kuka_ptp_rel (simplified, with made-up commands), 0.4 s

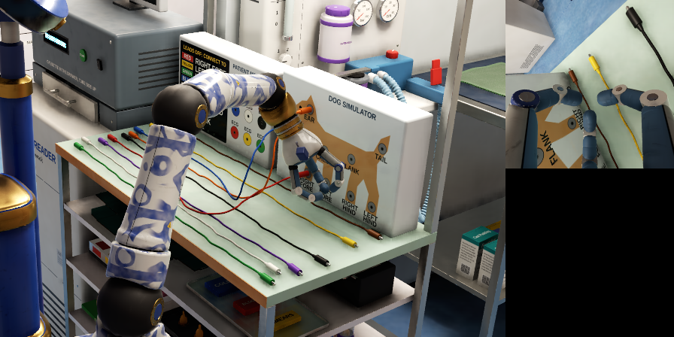R joints -31 23 -8 81 -34 74 -82, 577 82 94, 30 -50 -81, -34 74 -59, 22, tips 0 -19 133, 16 10 133, -17 10 133. Torso joints 369. Base. Camera -536 -1068 842, 57 72 -40, 80 -60 5

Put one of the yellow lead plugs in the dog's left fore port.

PTP_REL {A1 4.71, A2 7.89, A3 -1.66, A4 -7.70, A5 7.16, A6 6.18, A7 4.95}
GRIP(22.0)
